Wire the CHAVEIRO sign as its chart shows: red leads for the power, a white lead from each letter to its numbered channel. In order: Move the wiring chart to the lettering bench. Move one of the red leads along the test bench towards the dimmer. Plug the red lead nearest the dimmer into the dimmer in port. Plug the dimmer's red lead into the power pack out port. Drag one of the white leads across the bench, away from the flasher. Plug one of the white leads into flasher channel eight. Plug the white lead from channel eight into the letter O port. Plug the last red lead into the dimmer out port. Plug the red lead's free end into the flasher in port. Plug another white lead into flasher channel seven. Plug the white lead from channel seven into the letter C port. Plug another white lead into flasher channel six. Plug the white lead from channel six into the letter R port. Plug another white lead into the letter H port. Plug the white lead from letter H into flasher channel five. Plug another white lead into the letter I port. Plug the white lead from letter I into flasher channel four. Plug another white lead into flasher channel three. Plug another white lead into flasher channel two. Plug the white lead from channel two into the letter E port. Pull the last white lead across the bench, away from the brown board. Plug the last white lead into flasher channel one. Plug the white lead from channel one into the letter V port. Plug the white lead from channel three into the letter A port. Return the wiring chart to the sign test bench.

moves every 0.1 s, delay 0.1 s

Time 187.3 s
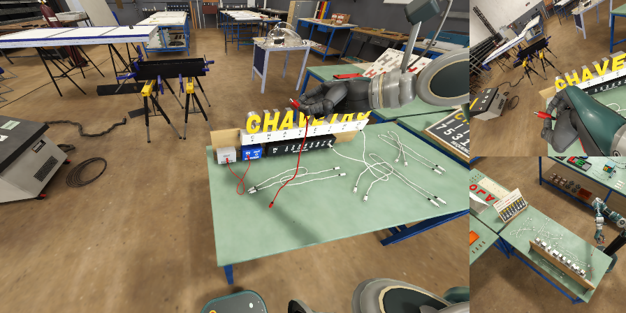C545 R531550334413549499512522597001t516535606i518556609m506546562r490543556l478542551e616547246 E489546

R539508485500502500500
R539512486500504499500t501505498i501493496
R529521494499509497500
R516531504498513495500
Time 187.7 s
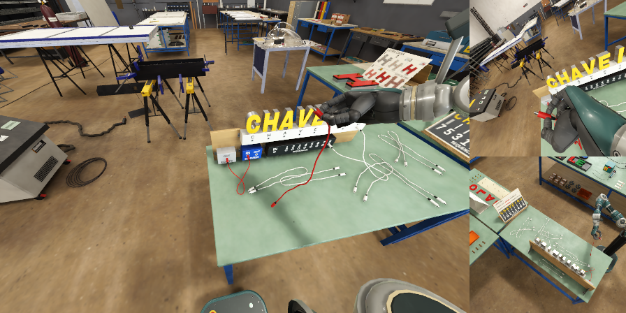C545 R546554329413549502515523596001t516535606i518556609m506546562r490543556l478542551e615542229 E489546

R501538513497514494500
R491540518498514495500t501506497
R487538519498512496500t501507496i502492495
R486535517498511496500t501508496i502491495e492471530
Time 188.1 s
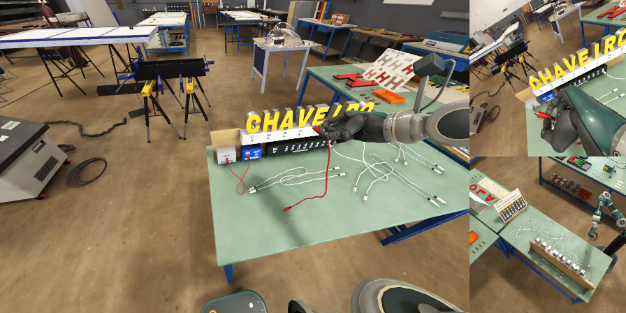C545 R549569334418555517535524591001t516534606i519555609m506546562r490543556l478542551e612533227 E489546

R486533515498510497500t501509495i502490494e495483533
R486532513497509498500t501511495i502489493e505511532
R488531514498509498500t501512494i502488492
R488534516498511497500t501510495i502489493
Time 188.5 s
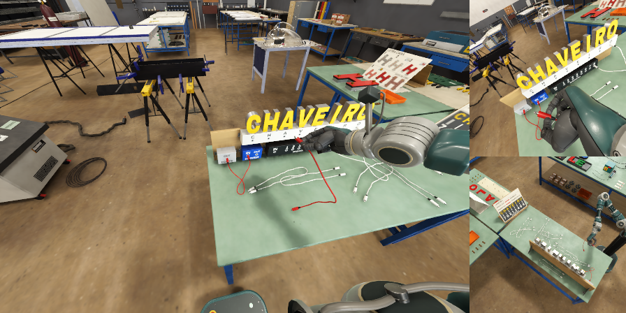C545 R545584341424560526549526583001t516535606i519555608m506546562r490543556l478542551e612528240 E489546

R486538518497512496500t501509495i502490494
R486540519497513497500t501511494i500489493
R487542519497514497500t502512493
R488543516497513497500
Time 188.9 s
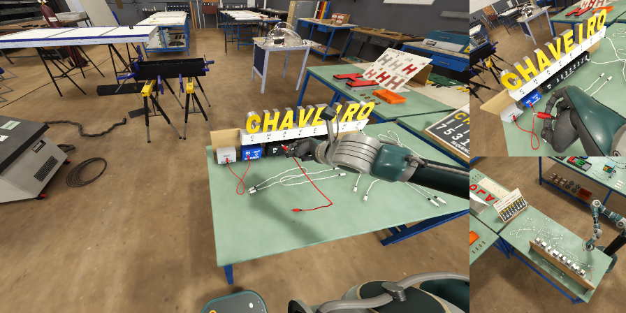C545 R540600350432564536563527573001t516535606i521555609m506546562r490543556l478542551e615552256 E489546

R489544514497513497500t503512493
R491544513496513497500
R491545513496513497500
R491545513496513497500e477543519
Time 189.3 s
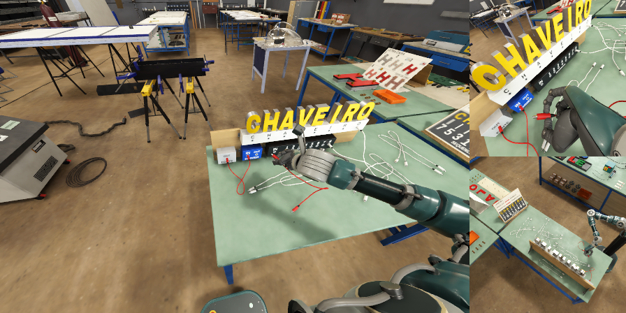C545 R536619357442568545577528558000t514535606i525554608m506546562r490543556l478542551e610579269 E489546

R491545512496513498500
R491544514496513498500t505512493
R491543516496513499500
R492537523496513499500
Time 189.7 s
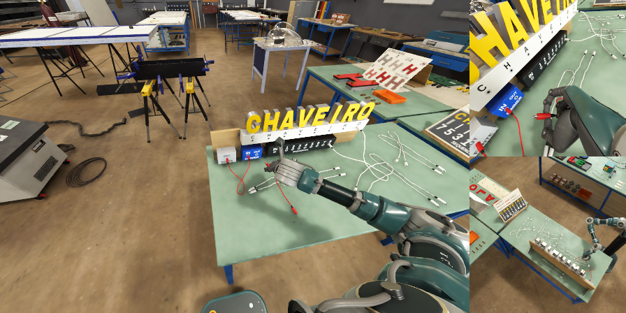C545 R534639363453573550587528541000t515535607i525554608m506546562r490543556l478542551e598597277 E489546

R492530530496513499500t506513493i496489493
R492523535496512499500e464517525
R493517536497510499500e466509526
R495512534498506500500i500489493
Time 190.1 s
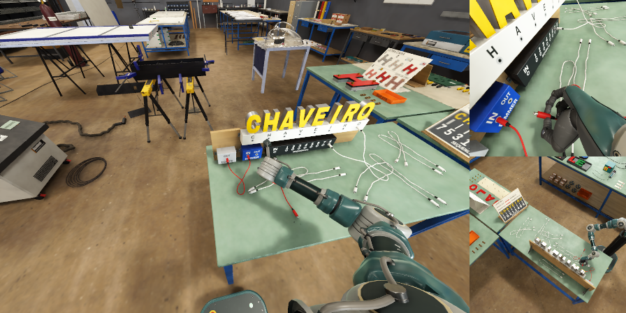C545 R531653376463576553593529522001t517535607i521555608m506546562r490543556l478542551e584608286 E489546

R496510528499503500500
R498505517
R499501505i497488492
Rt503512493i496489493
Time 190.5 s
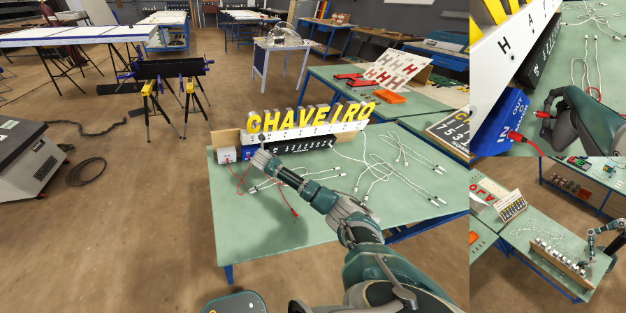C545 R530658388467578553594530516001t518534607i525555609m506546562r490543556l478542551e574610293 E489546

Rt503508495i496493495
Rt502506496i497494496
Rt502506497i499495497
R500499500
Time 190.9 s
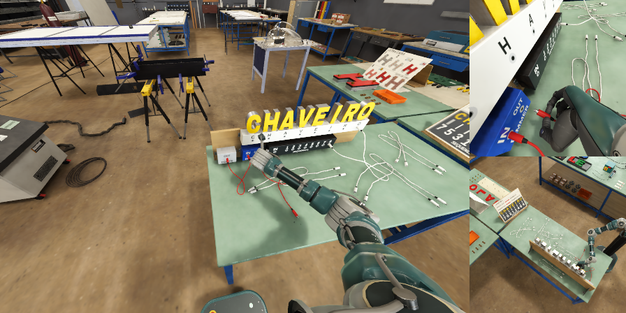C545 R530658388467577554594530516001t519534606i520555609m506546562r490543556l478542551e574610293 E489546

hold
R500499499
hold
hold
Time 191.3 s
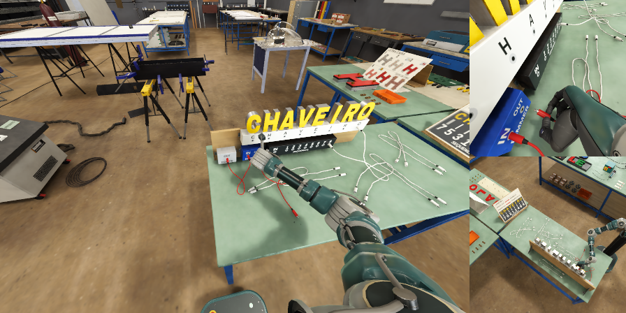C545 R530658388467577554594530516001t519534606i519555609m506546562r490543556l478542551e574610293 E489546

R499500503500494500500
R498501508500489500500
R497501512500487500500t500505498i500496498
R496500513500488500500m500499501
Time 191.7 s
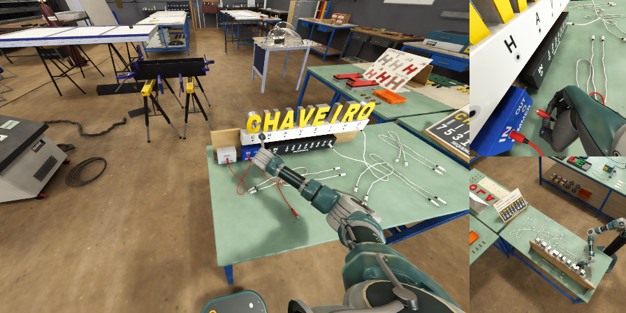C545 R530659390462578551593530523001t519534606i519555609m506546562r490543556l478542551e575609293 E489546

R497499508500492500500r500500501
hold
Rm500500501l501499501
hold
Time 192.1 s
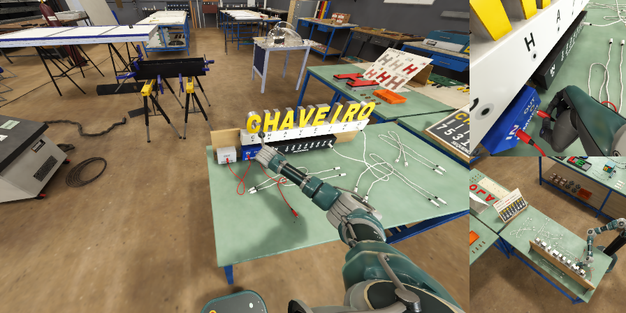C545 R529659394456578545589530534001t518534606i519555609m506545563r490543556l478542551e575608294 E489546

Rt501504498m500500501r500500501
R500500500
R500501500
R499500502
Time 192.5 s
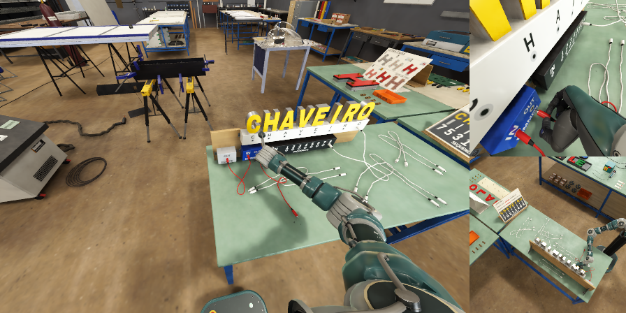C545 R529659394457578545589530534001t518534606i519555609m506545564r490543558l479541552e575608294 E489546

R499499504
R498499505
R499499504
R499499502t500504498m500500501l500500501
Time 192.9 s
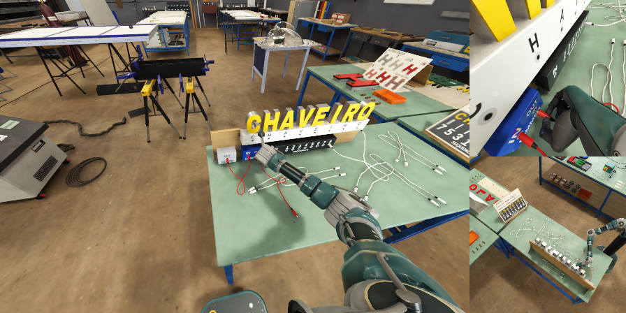C545 R528660396456578545589530534001t518534606i518556609m506545564r490543558l479541552e573608295 E489546

hold
Rt500505497i501495497l500501500
Rt500506497i501494497m500500499r500500499
Rt500507496i501493496l500500499
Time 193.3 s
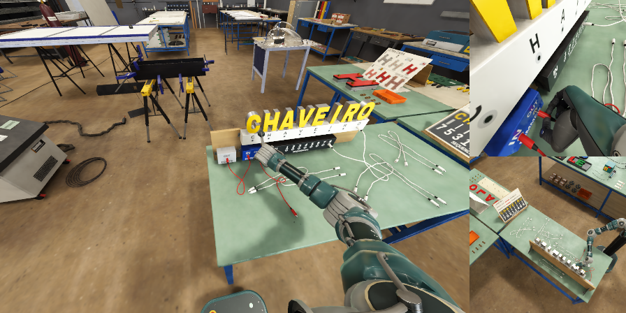C545 R529660396457578545589530534001t518534606i518556609m506544565r490543558l478542552e573608296 E489546

R498497500t501508496i502492495r500500498l500500499
R497496500
R496496500m500501499
R496496500
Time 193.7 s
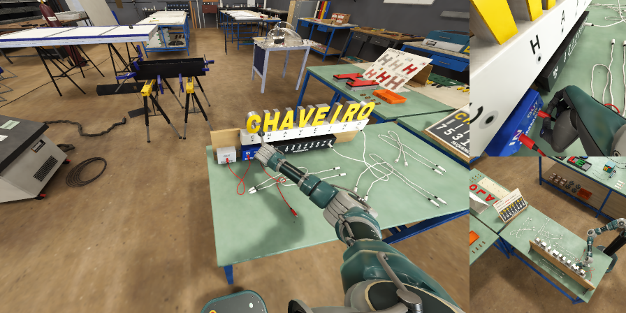C545 R529659396457578545589530534001t518534606i519556609m506544564r490543556l478542551e573608296 E489546

hold
hold
hold
R495497500498505500500t501514493i502486491m500499501r500500501
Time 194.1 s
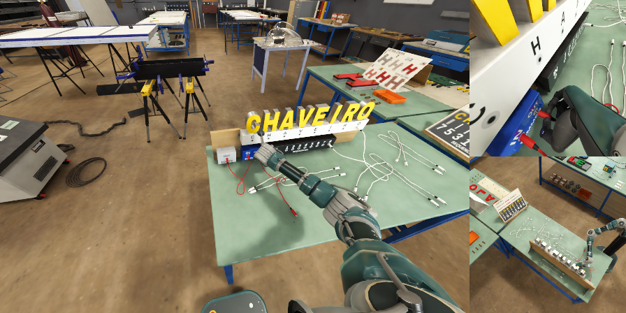C545 R528659396457578545589530534001t518535606i519556609m506545563r490543556l478542551e572608296 E489546

R493496500496509499500t503520487i504480485e487498510
R493496501497507499500t503521486i504479484e488497509
R494497503t504522486i505478484r500501499e492498506
R495497505m500501499
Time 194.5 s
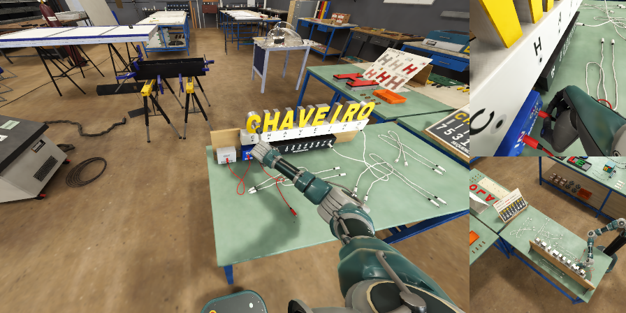C545 R528659396462580546592530524000t517535606i518556609m506544564r490543557l478542551e569608299 E489546

R495497506t504522486
R495497505i505478483
hold
hold
R495496505
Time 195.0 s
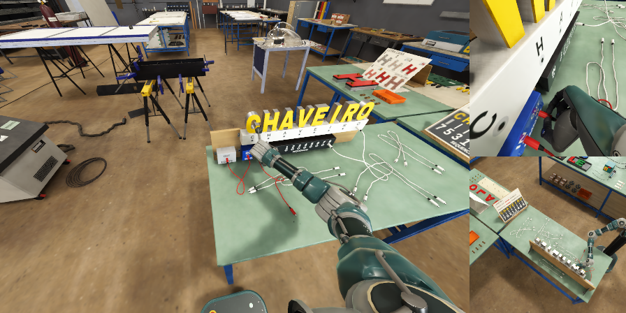C545 R528659398462581546592530523001t516535606i518556609m506545563r490543556l478542551e568607300 E489546

R494496507
R494496508
R494496508
R494496508
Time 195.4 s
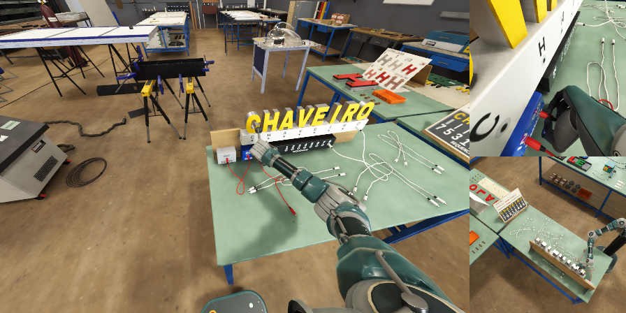C545 R527659399462581546592530523000t514536606i518557609m506545563r490543556l478542551e567607301 E489546

R493496509
hold
hold
R494495504497501500500
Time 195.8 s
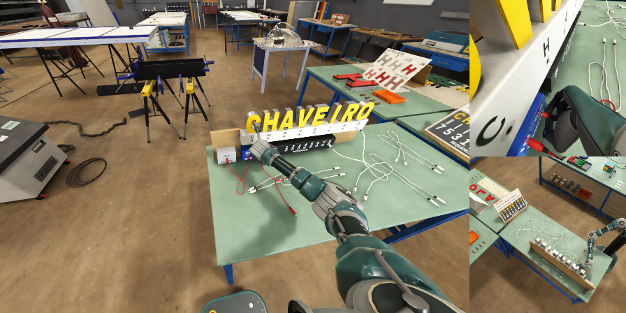C545 R527659400462581545593530523000t513536605i518557609m506545563r490543556l478542551e566607302 E489546

R494494502493503499500
R494495504495502499500
R494495506
R494495508
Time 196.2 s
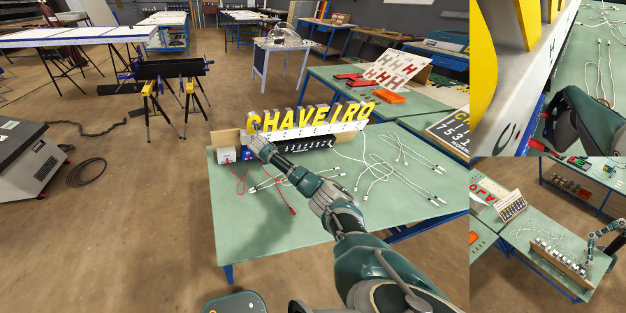C545 R527659399465584541594530518000t513536605i518557609m506545563r490543556l478542551e563606303 E489546

R493496509
hold
hold
hold
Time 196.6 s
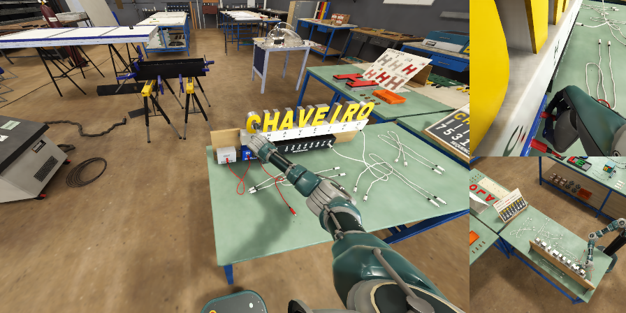C545 R527659401465584541594530518000t514536605i518557609m506545563r490543556l478542551e562606305 E489546

R495497503
R496497501
R496498499
R496498497500500500500t505516491i504482488
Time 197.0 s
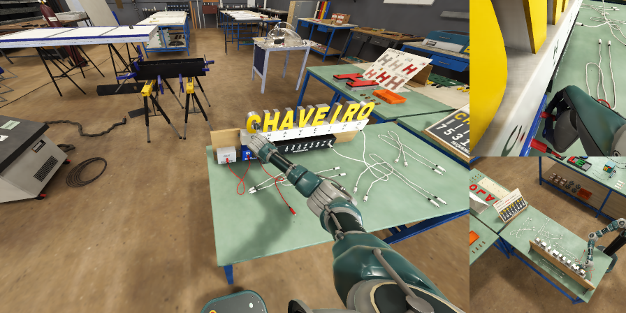C545 R527659400465584541594530518000t514536605i518557609m506545563r490543556l478542551e562606304 E489546

R496498497t501506498i501493497
Rt499499500i500501500
R497498498t499498500
R497499498t499497500i500502500
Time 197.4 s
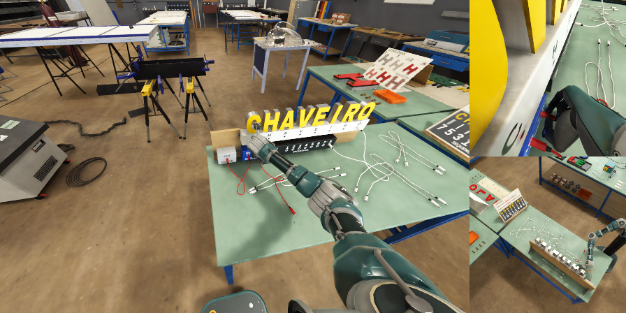C545 R527658399465584541594530517001t514536606i518558610m506545563r490543556l478542551e563606303 E489546

Rt500497500i500502500
Rt500494500i499506499m500499502r500499501l500499501
Rt502494501i499507498m500499505r500500503l500500503
Rt503497501i499507498m500500506r500499504l501498505
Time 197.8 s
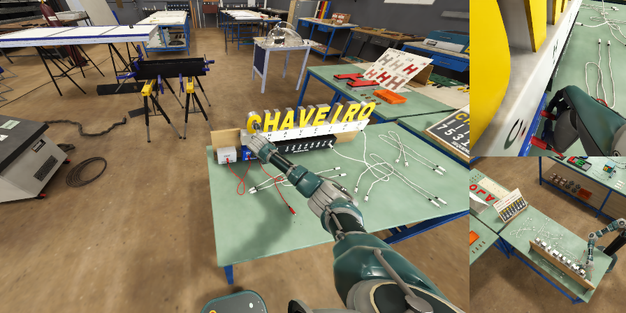C545 R527658399465584541594531518008t514531605i518563609m506545564r490543557l478541552e563606303 E489546

Rt503499501i500502499m500500506r500497505l501499503
Ri500499500m500500506r500498506l501497504
Rm500499505l501499504
R500499498t501500500r500500504
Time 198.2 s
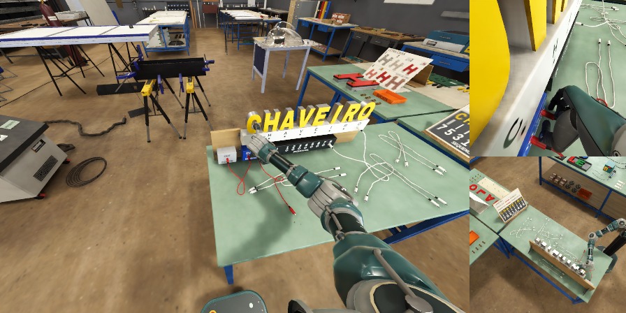C545 R527658399465584541594531518011t517529607i517566608m506544571r490540563l479539557e563606303 E489546

hold
R500497496m500500501
R502487489
R505477480
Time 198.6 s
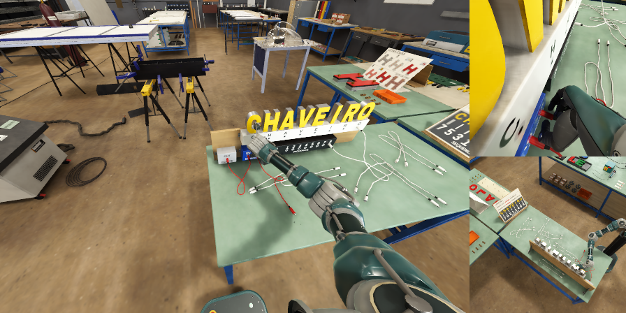C546 R527657398465584541594530518011t517529607i517566608m506544574r490540566l479539559e564606303 E489546

R505472472e526494490
R504473467e527493489
R502474464
R501475462
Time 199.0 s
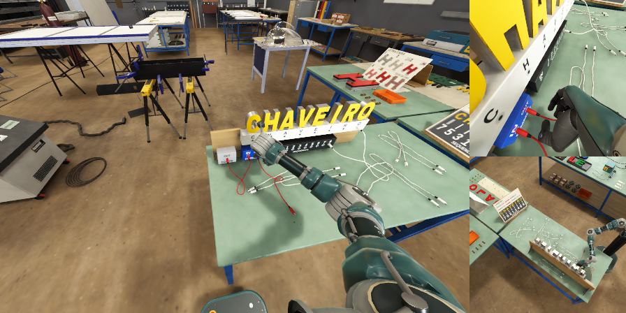C545 R529646386465584541594530518010t518529607i517566608m506544574r490540566l479539559e574604298 E489546

R501476461
R501478460499499500500
R502481461e521492487
R503484464
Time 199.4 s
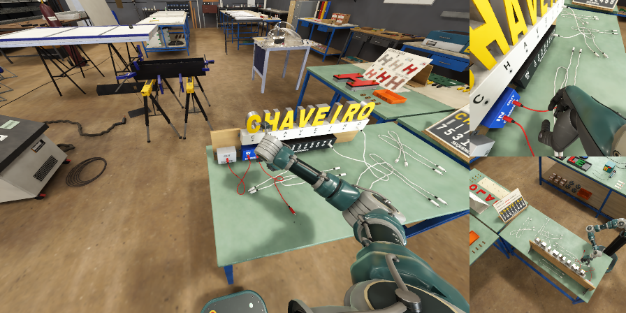C545 R530636370465584541593530518010t518529607i517566608m506544574r490540566l479539559e583603292 E489546

R501491477
hold
R499500499
hold
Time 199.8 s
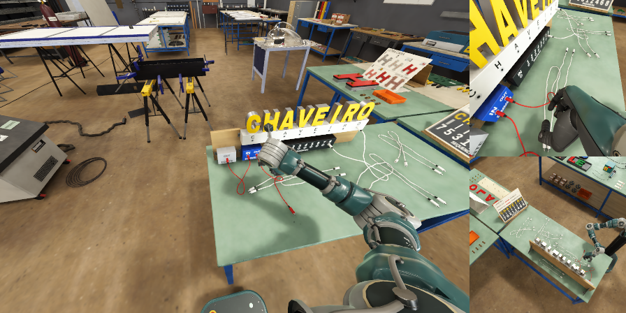C545 R530633362465584541593531518010t518529607i517566608m506544574r490540566l479539559e588601289 E489546

R500499501501500500500
R501498512503502501500
R503499525506503501500
R502508533507503501500
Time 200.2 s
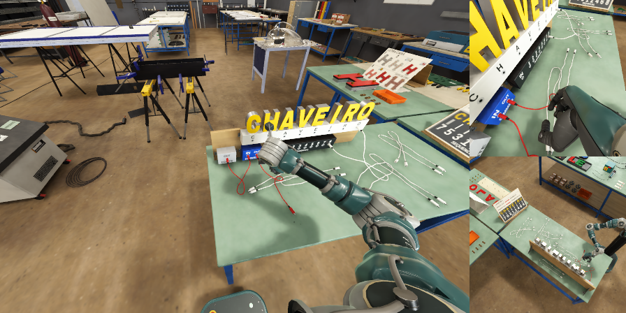C545 R531633366465583544593531517010t518529607i517566608m506544574r490540566l479539559e587601289 E489546

R501519535506503501500
R499526532505503500500e485508507
R496528527505503500500
R494527521
